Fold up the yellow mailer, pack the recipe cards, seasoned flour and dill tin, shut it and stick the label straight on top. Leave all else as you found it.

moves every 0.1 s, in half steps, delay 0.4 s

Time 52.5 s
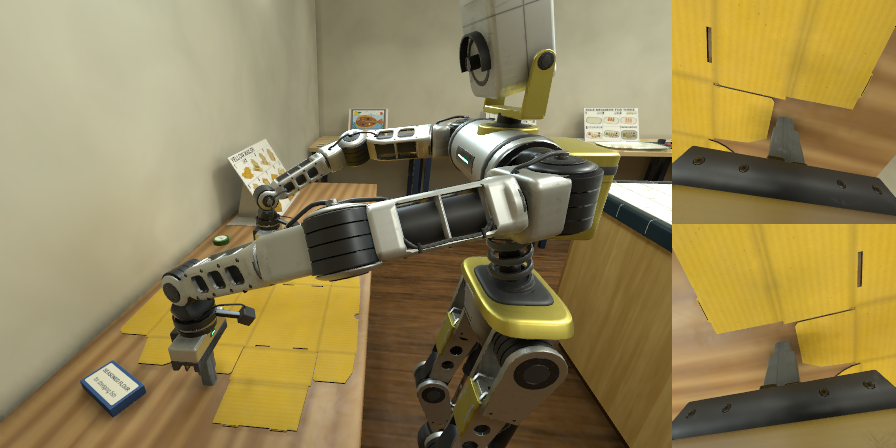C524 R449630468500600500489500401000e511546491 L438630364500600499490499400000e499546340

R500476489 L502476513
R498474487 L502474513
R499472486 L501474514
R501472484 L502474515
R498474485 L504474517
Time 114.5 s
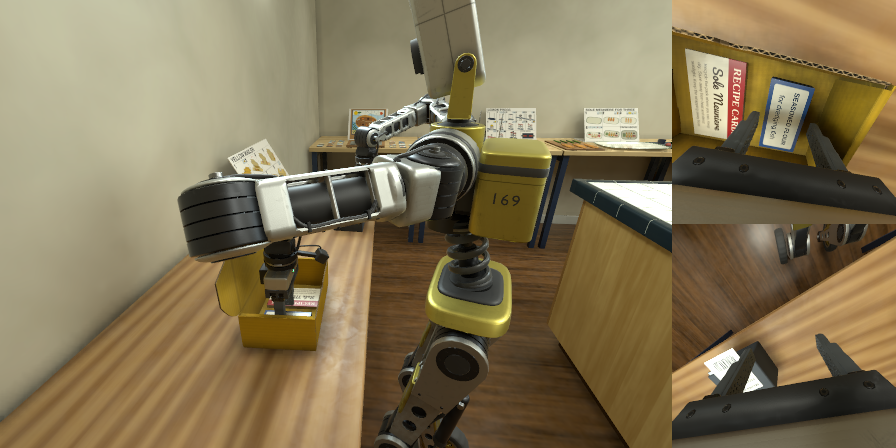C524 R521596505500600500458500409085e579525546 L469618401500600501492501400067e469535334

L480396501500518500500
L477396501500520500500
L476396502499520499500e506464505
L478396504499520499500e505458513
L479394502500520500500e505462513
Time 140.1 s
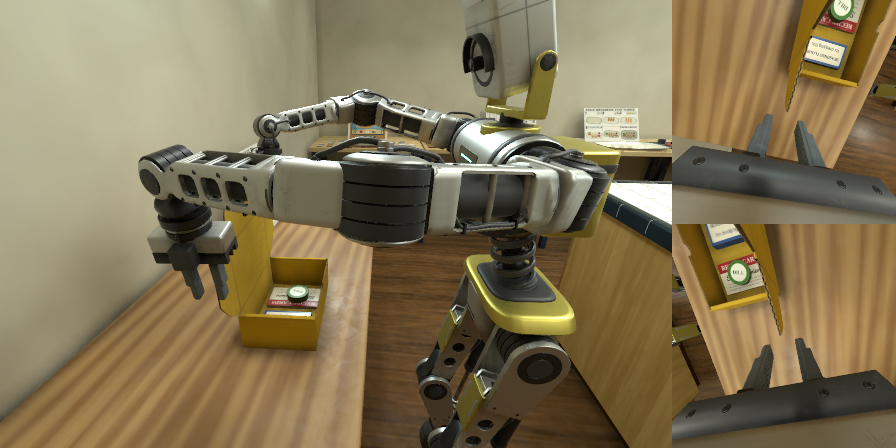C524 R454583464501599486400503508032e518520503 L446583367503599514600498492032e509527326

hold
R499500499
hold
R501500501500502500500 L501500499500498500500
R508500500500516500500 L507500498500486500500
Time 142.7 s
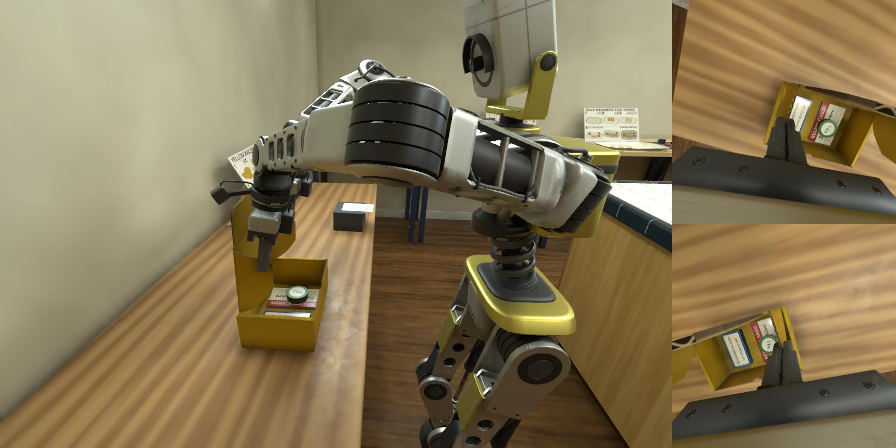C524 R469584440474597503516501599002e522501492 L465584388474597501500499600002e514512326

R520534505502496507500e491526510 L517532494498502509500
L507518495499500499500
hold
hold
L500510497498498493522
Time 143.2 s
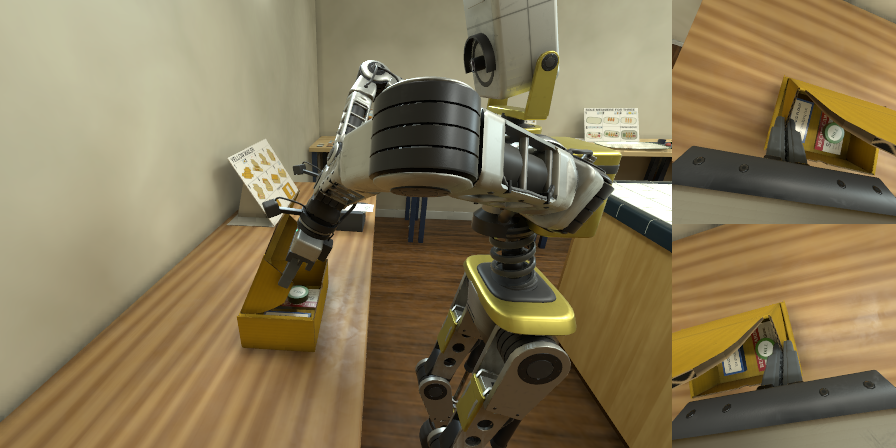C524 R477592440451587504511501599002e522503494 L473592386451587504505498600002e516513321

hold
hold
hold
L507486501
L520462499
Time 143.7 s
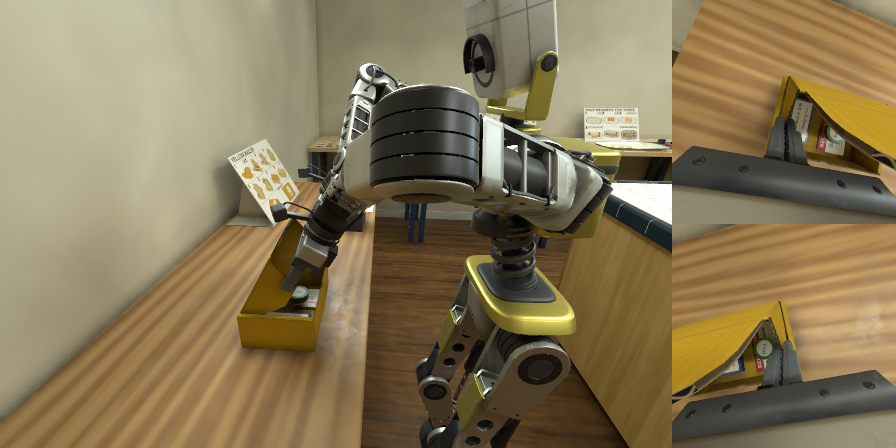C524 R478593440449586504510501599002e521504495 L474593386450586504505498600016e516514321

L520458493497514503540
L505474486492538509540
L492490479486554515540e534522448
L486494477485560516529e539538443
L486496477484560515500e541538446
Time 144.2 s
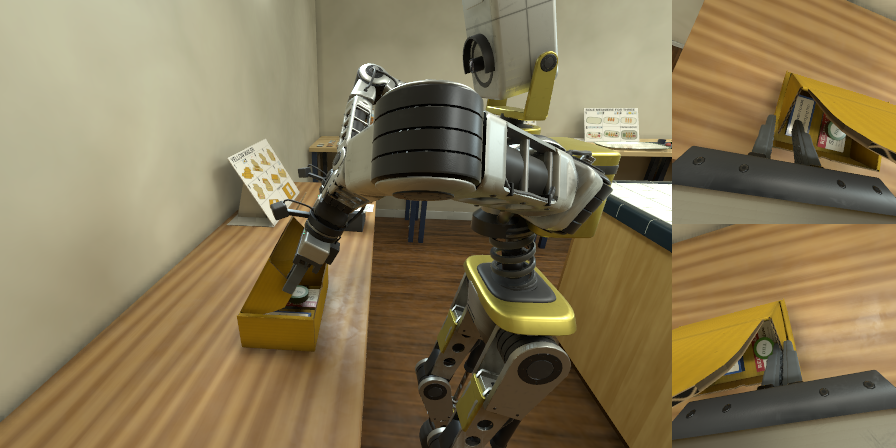C524 R478593440449586504511501599002e521504495 L476589385451587504506499600024e519512318

L486494479484560515500e543540450
L486494479485560516500e546536453
L486498477485560516500e546530458
L484502479485560516500e537526471
L482508484485560516500e527524479
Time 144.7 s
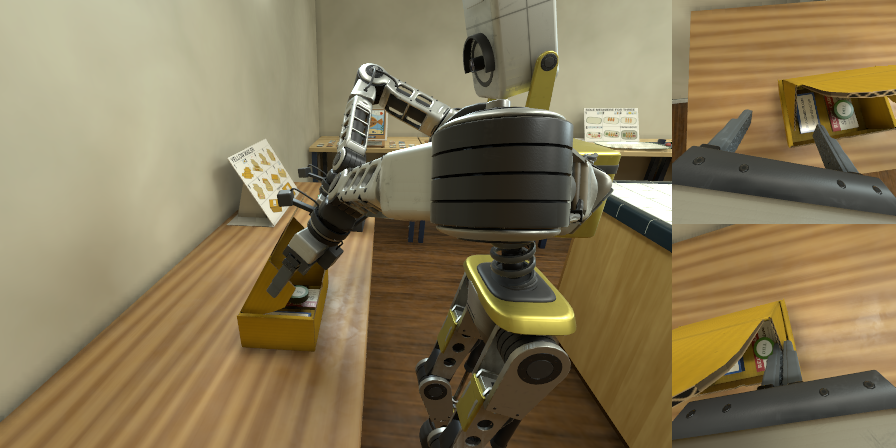C524 R478593440449586504511501599002e521504495 L475586380446582520553515584086e530520303

L483514492485560516500
L486520501485560516500
L488524508484560515500e490512505
L488522510484560515500e487514505
L490520523488548513500
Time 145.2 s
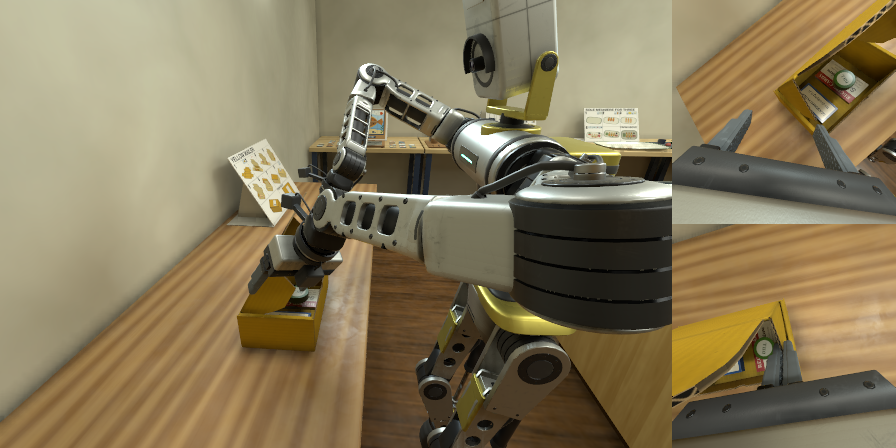C524 R478593440449586504511501599002e521504495 L471586375449578537583532546086e538526296

L492518547
L497514560499506501500
L502508554
R503512503500502494522 L501502534500500500460
L501500514500500500460
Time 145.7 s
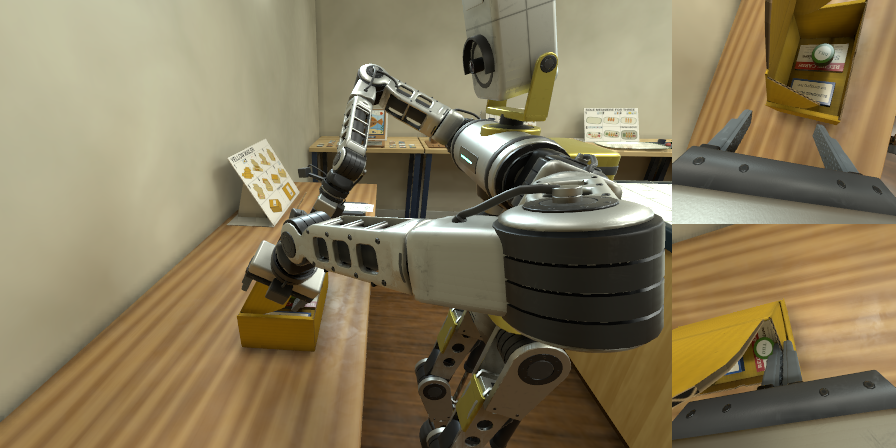C524 R478593440450586504511501599002e522504495 L468592378462577551588548493086e533529299

L502502504500500500460
L503502500500500500490
R507486498 L501502499500500500490
R521462498 L500502500500500500490
R525452517503488500540
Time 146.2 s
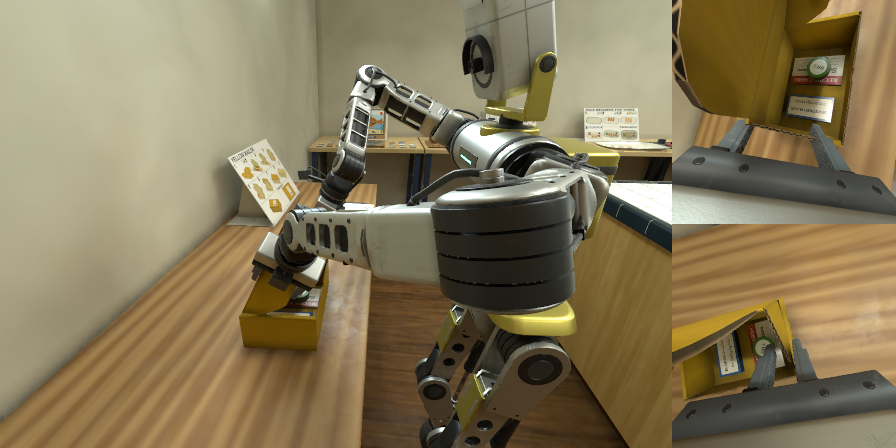C524 R478594440451587505512501599024e521505495 L468593388462577551588548492073e527528304

R518460549507466498540e545488579
R504464569510452498540e556508605 L501504499499500504500
R492456568510448501523e563522606 L504508498499500510500
R480446549510448501500e557522580 L507512498499500516500
R466438528511448500500 L510516498501502520500
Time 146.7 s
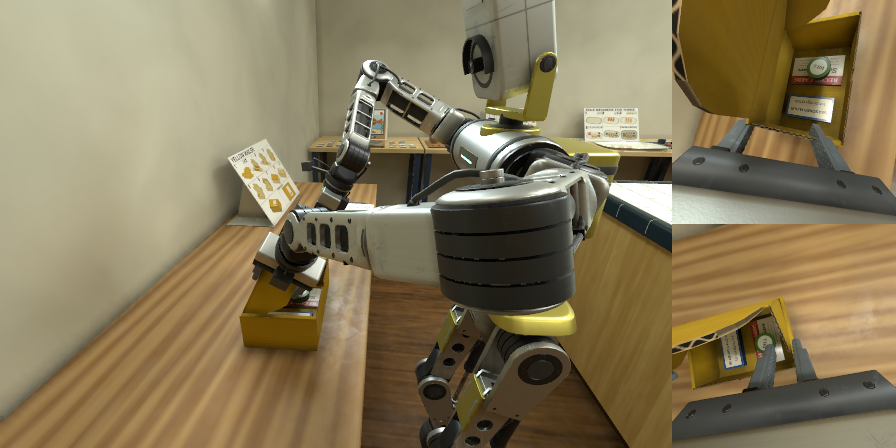C524 R481588441451587504508500600026e525501498 L468593388462577551587548492073e527528304

R454432509511448500500 L511518497500502521500
R450430495511448500500 L510516498498502517500
R456440476511448500500 L507512498498502511500
R467454453513446501500 L503508500497502506500
R480472433513446501500
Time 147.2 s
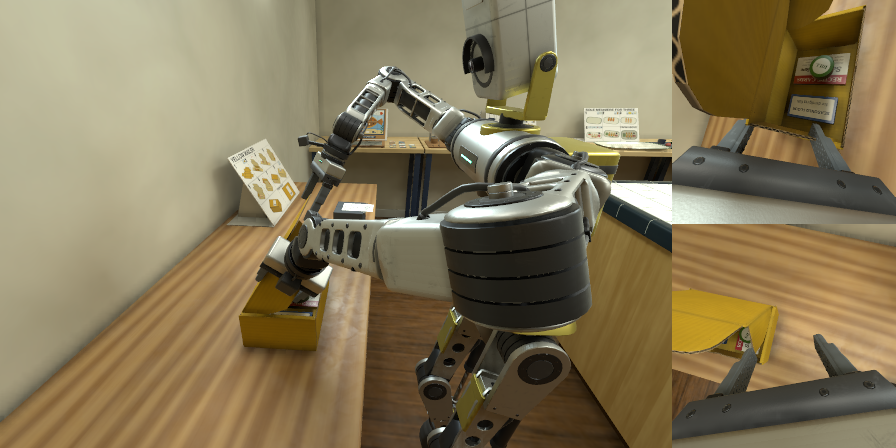C524 R478574456453588489463492592080e539505521 L469595388454572552582557494073e530531301

R497492421511448500500
R508506418510448501500e461498451
R512510416510448501500
R512510416510448501500
R509510416510450501500
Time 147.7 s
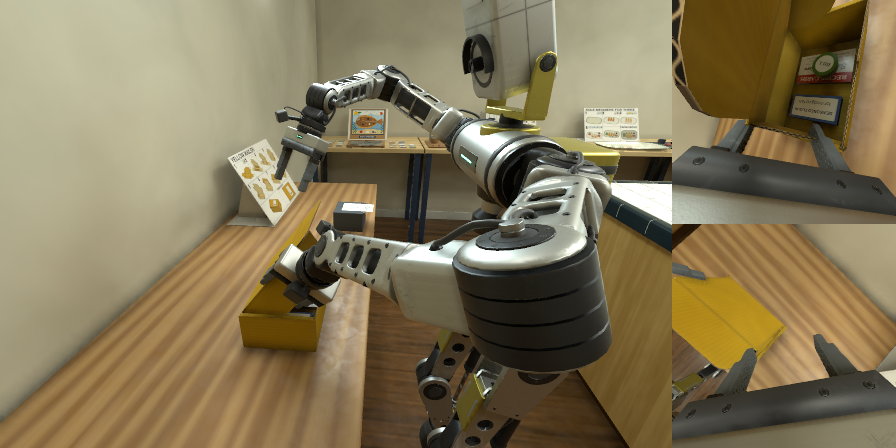C524 R468560447462590478424483562080e534504515 L470597388447567553577564495073e532535299

R507508436508460500500
R504504469
R503502494500496500500
hold
R499500501
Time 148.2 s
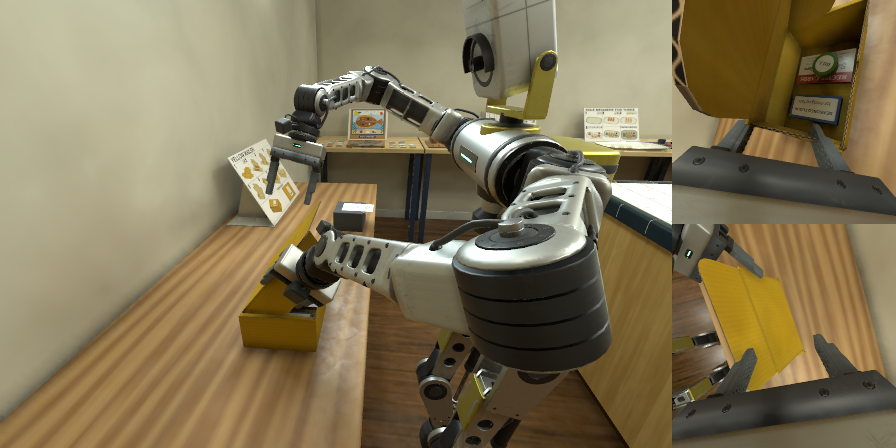C524 R471562424475593471404479518080e523505500 L470597388447567552576564495073e532535299

hold
hold
hold
hold
R499500501
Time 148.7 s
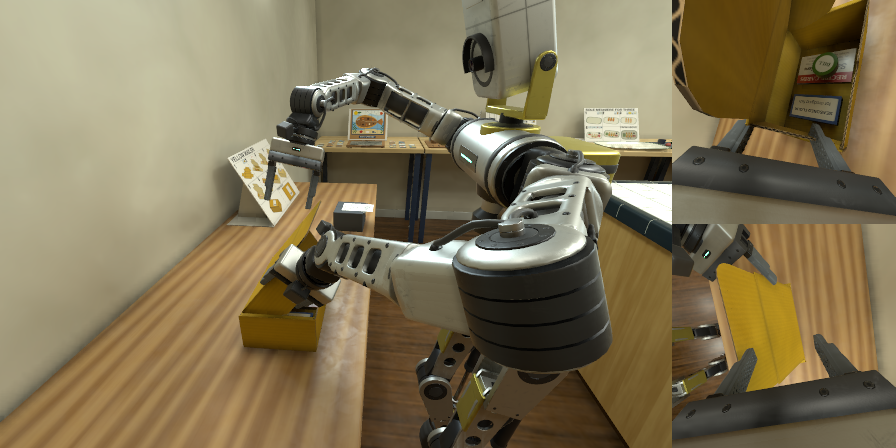C524 R471563420478593471403479509080e521506497 L470597388447567553576564495073e532535299

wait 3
R514512497
R531524493500502500500
R535536494500502503500
R534544496502500504500
R524556498500500506500
R514562499502500507500e496508499
R501562501e491512492
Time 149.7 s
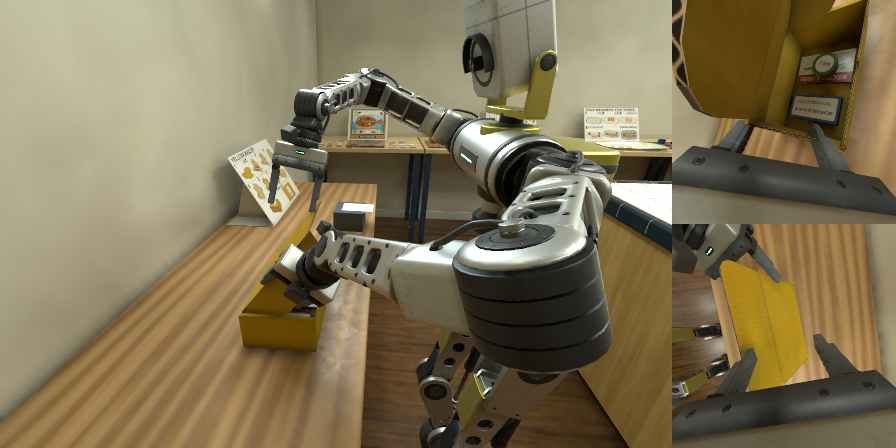C524 R474565420477593471403479510080e522506498 L471597388447567553576564495073e532535299

R490558502e487518491
R479550502
R473542503500498500492
R475536504500500497500
R475528504500500492490
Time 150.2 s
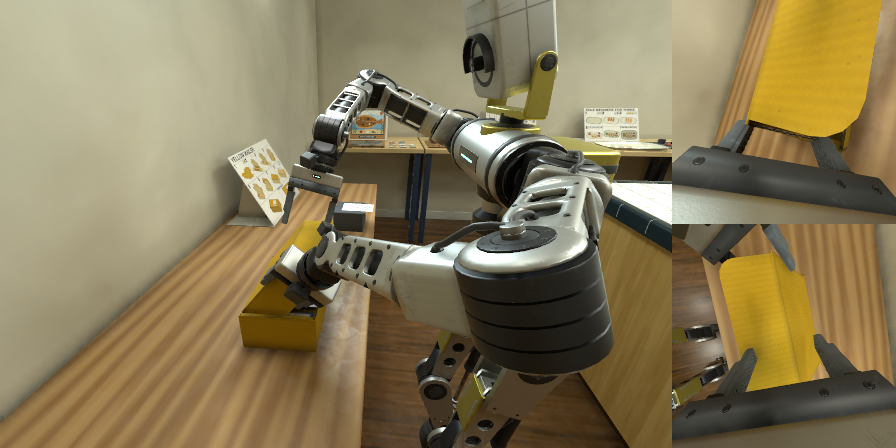C524 R480578419473592472404475510080e521508499 L471597388447566553576565495073e532536299

R480524504500500489500
R483518504500500492486
R493514502500500494500
R499510501 L504502501496504499517
R501508501501500499500
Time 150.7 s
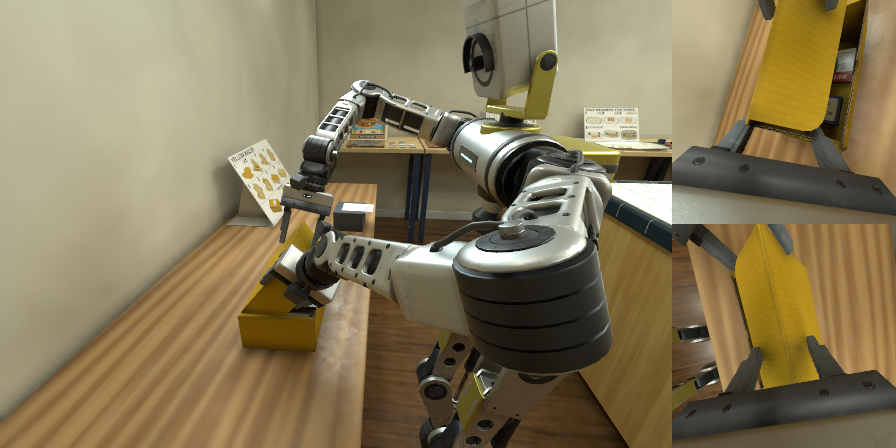C524 R475588420477593471403479510062e518515497 L470597388447566552576565495073e532536299

hold
hold
L497500494
L496498466500502497500
R501508501501500501500 L493496437498500493500
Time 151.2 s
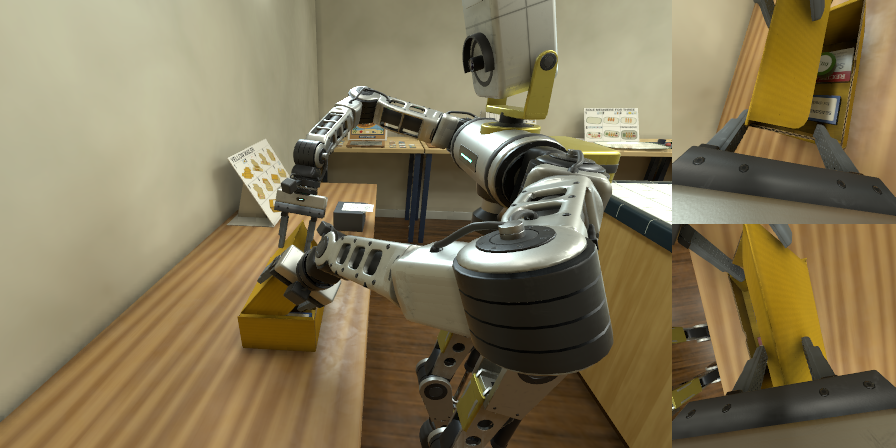C524 R473590420481594471402484510049e516518496 L471597388447567552576565494090e532535299

R507518501503500514500 L492492438492498482500
R514530499504500528500 L492490455486496471500e500472503
R518538501504500537500e505470483 L494488468483496468500
R518540501505500539500e500476476 L496490469485496470500
R517542502505500539500e491508481 L494490468486496468500
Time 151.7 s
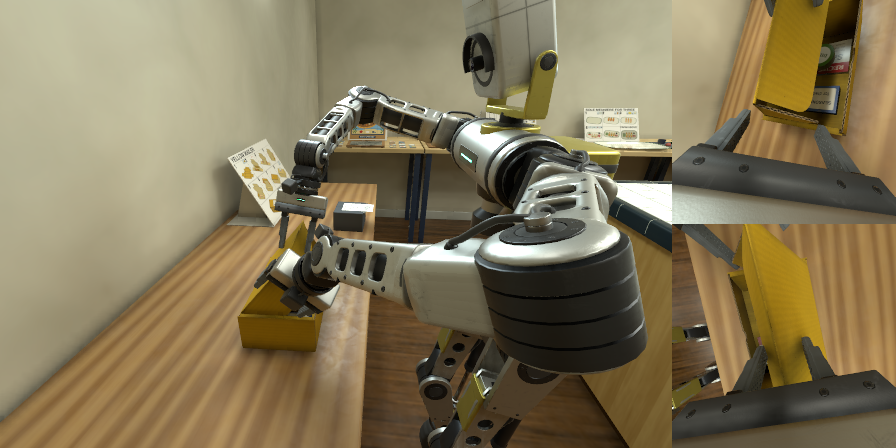C524 R473591420479593471402481510049e517516496 L470597379450570551579561493090e537531296

R514540499503500538504e483540489 L493488466484496467500
R511530500500500511500e490526493 L494488468483496468500
R511514500497500473500e502498504 L497490470485496472500
R510506501498500449512e505500518 L496490472486496474500
R514506499496500442500e501514517 L493490469486496471500
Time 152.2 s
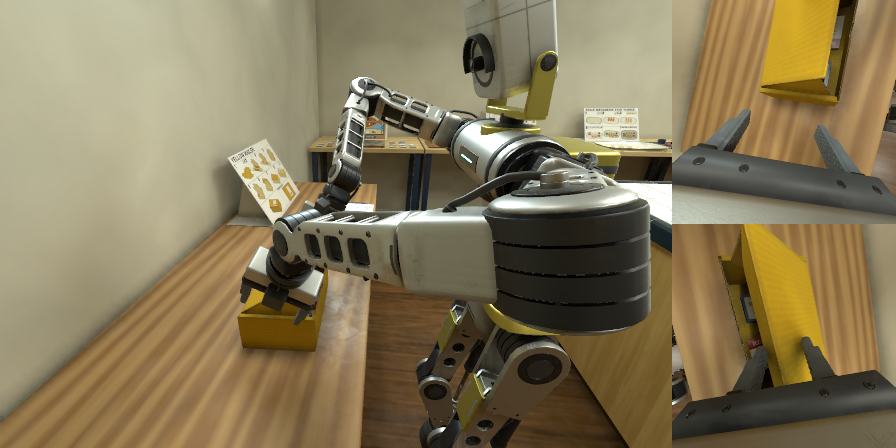C524 R478599420451583474413451508049e517513493 L468594370469587539592538489090e534527299

R518510498493500442500 L493490469485496470500
R517516496494500451500 L498494479488496481500
R514520497495500461503 L501498493495498493500
R510524498496498466500
R506526497497498470500 L499500499
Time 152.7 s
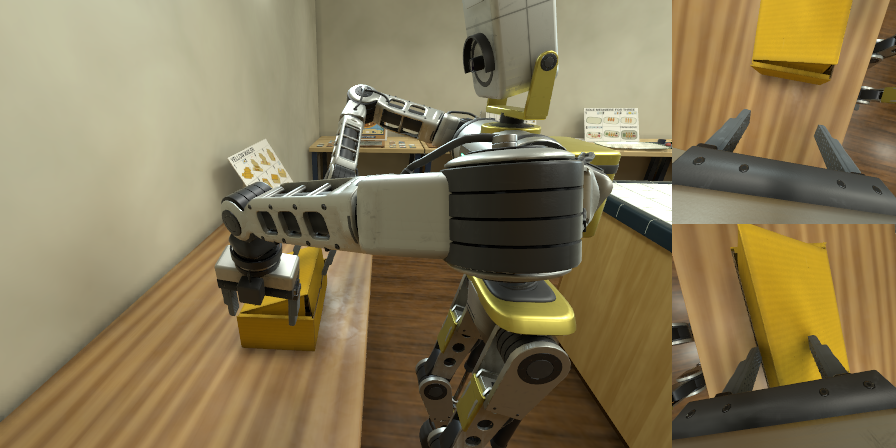C524 R481603419469591473405471509066e516517495 L467591362494596526599509489090e527522305

R504520498498500482500
R504506501
R514476521
R523444540
R523422549
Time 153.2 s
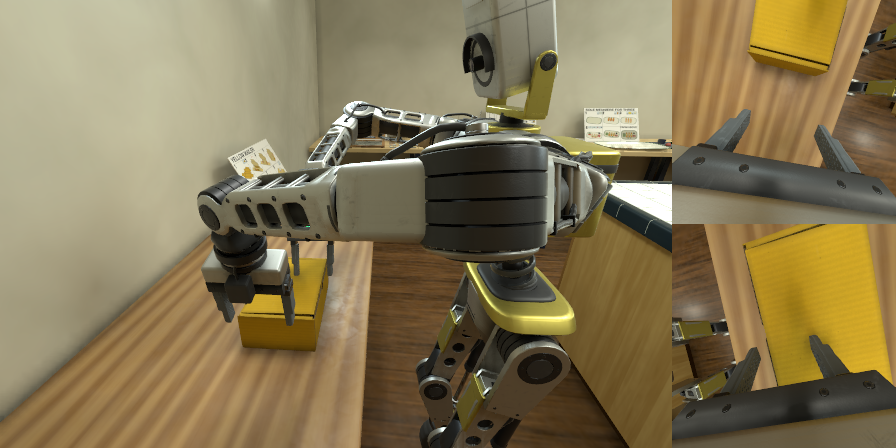C524 R484608419503595469401506510069e514528495 L467590359502598521600500490090e524521308

R523426546
R514456529
R505486510
hold
hold
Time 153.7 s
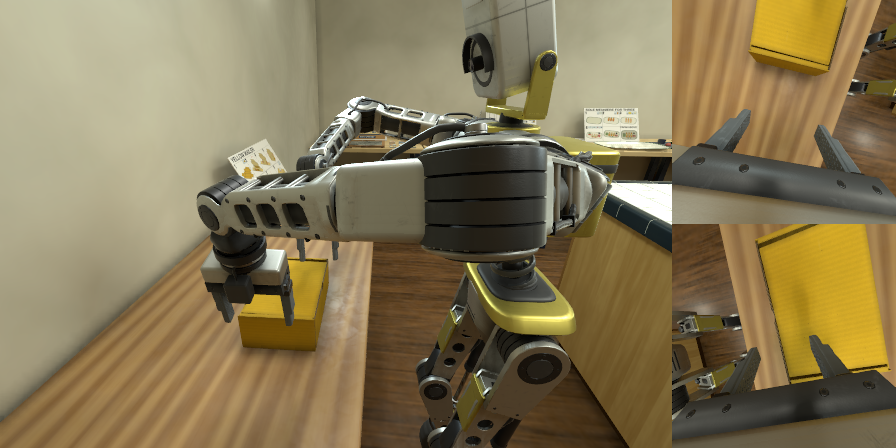C524 R488596427505595468401509510069e520521506 L467590359502598521600500490090e524521308

hold
R516504545499498510463e530488541
R531508588498496520500
R539508606497496524500
R540508604495496526500
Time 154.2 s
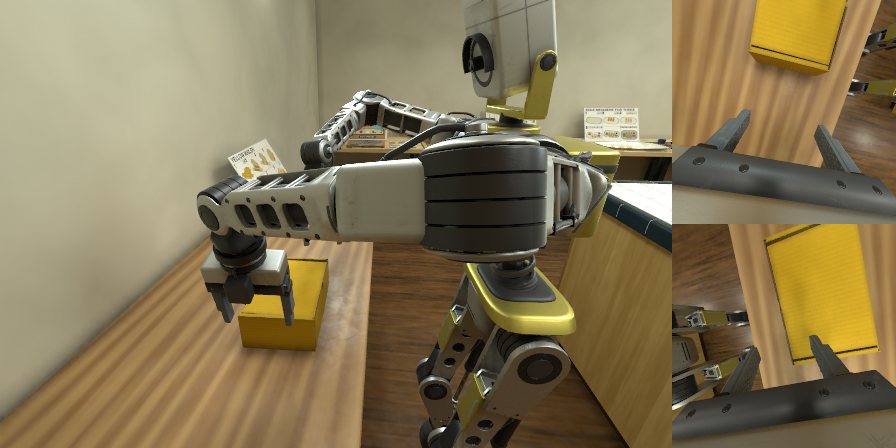C524 R490592429506595468401509510069e521521507 L467590359502598521600500490090e524521308

R540508602494496524500
R538508600495498523500
R538510600494498522500
R538510600493496523500
R539510603493496523500
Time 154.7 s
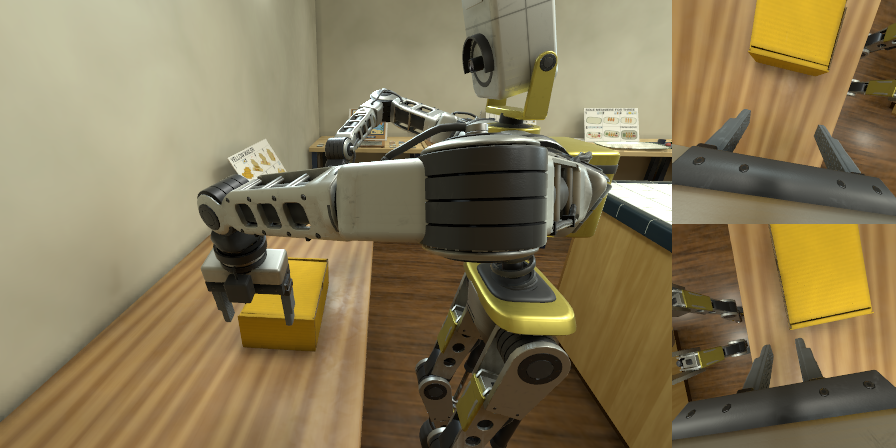C524 R498594453488593465401490507032e545523533 L467590359502598521600500490090e524521308

R539508603493496523500
R539508603491498522500
R539510603491498522500
R537510605491496522500
R536510603491496522500e596544458
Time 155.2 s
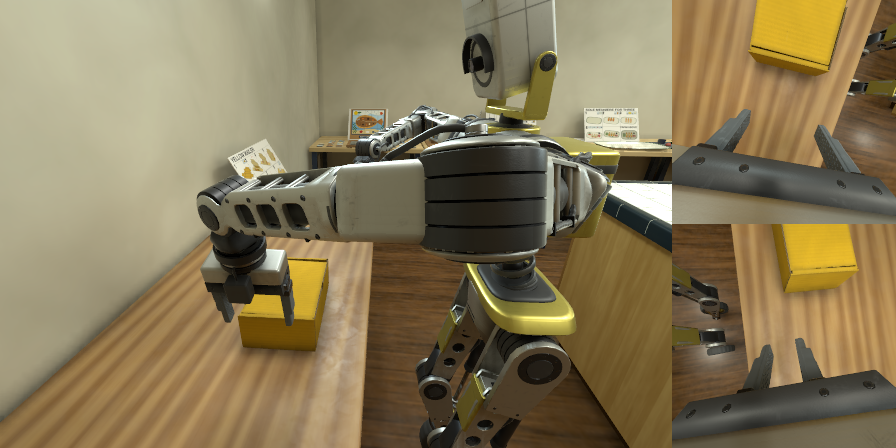C524 R508596477471586459405471505032e578536545 L467590359502598521600500490090e524521308

R537510602490496520500e575546457
R537510602488496522500e554540462
R537508602488496522500e533536470
R537510602487496520500e513536480
R537510602487496520500e497530492
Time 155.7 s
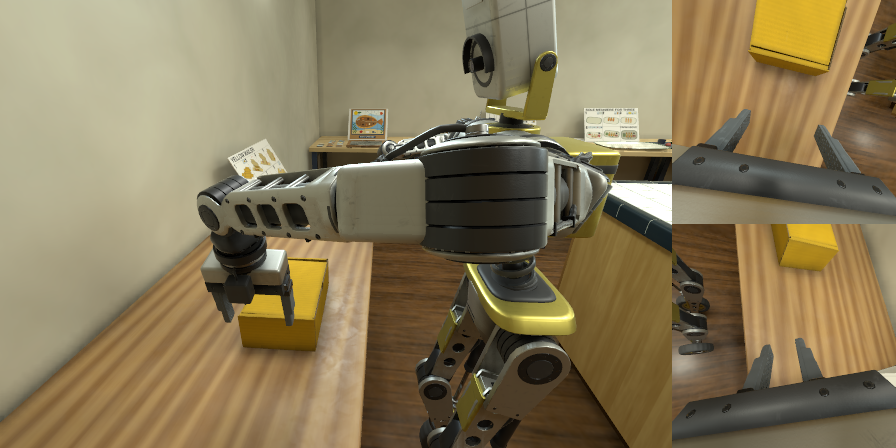C524 R518598505455575451413452507032e615551538 L467590359502598521600500490090e524521308

R535508595488496519500e486522501
R522504558492498512500
hold
R497500500
hold
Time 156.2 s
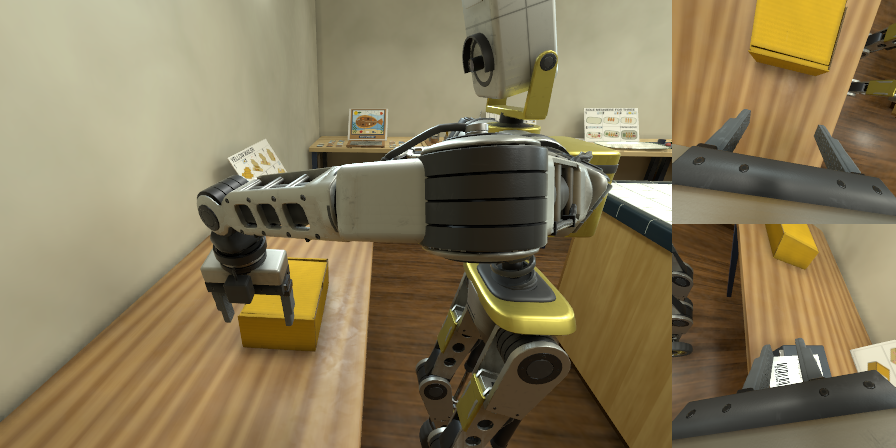C524 R530601536443556440425435512032e621562530 L467590359502598521600500490090e524521308

hold
hold
R499528501
R493552502
R482550505
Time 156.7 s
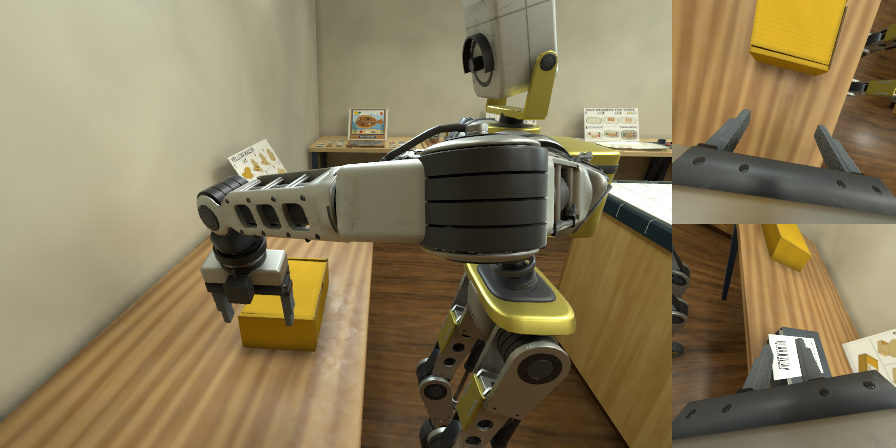C524 R532601540441552438427433513032e621562531 L467590359502598521600500490090e524521308

R472534507
R475518504
R485504502
R493490502
R494480500
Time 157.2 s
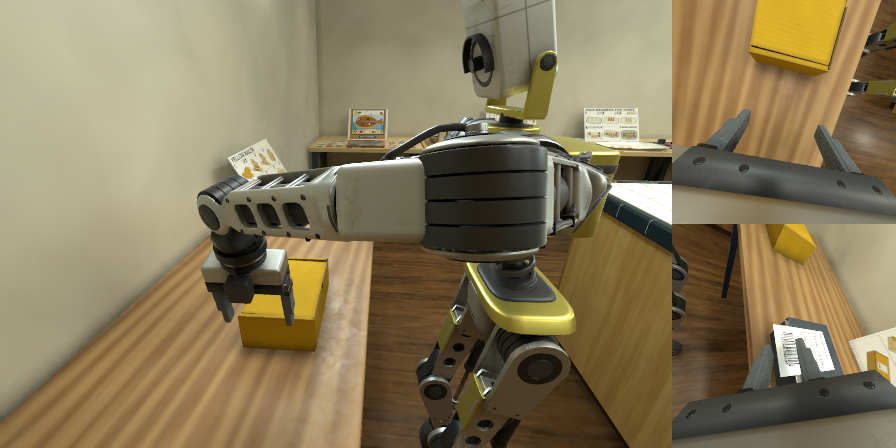C524 R528611541441552438427433513032e616564533 L467590359502598521600500490090e524521308

R497474500
R497474500e506500497
R500484500
hold
hold
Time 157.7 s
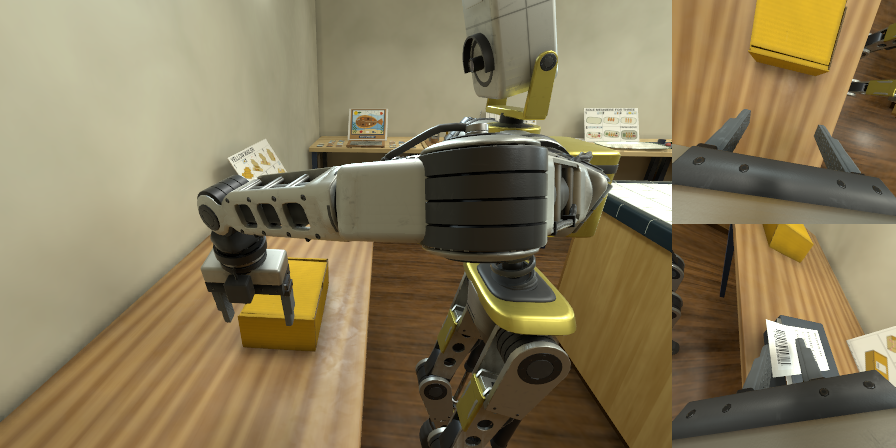C524 R526609542441552438427433513032e614563534 L467590359502598521600500490090e524521308

R500500500500500500468
hold
hold
R499500499
hold
hold
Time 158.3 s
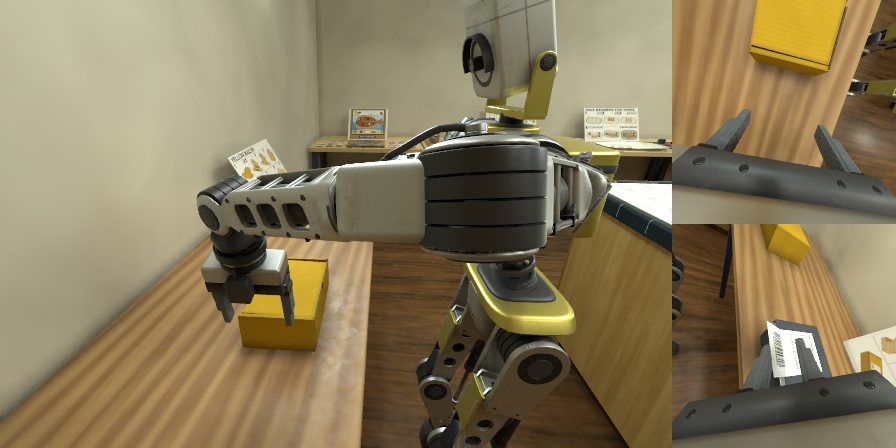C524 R526606542441552438427433513014e615563534 L467590359502598521600500490090e524521308

hold
R494486500
R490470502
R485452502
R482438502
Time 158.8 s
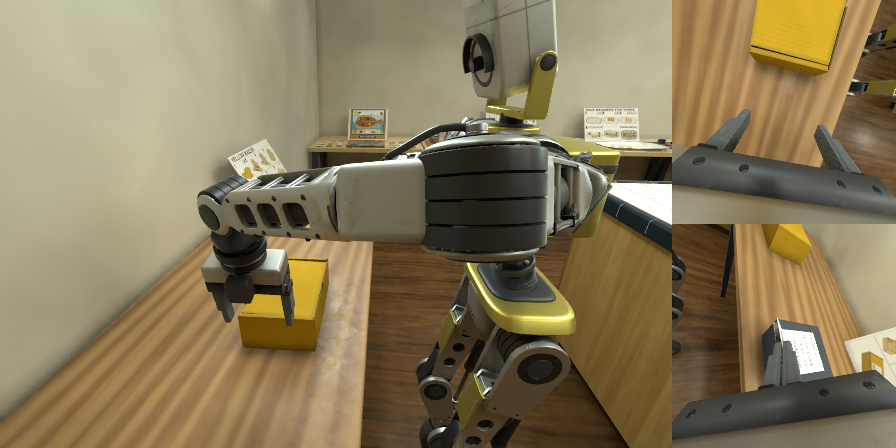C524 R526606542442553438426433512000e615563534 L467590359502598521600500490090e524521308

R486418501
R490410502e497486506
R494440500
R497478500
R500498500500500500500
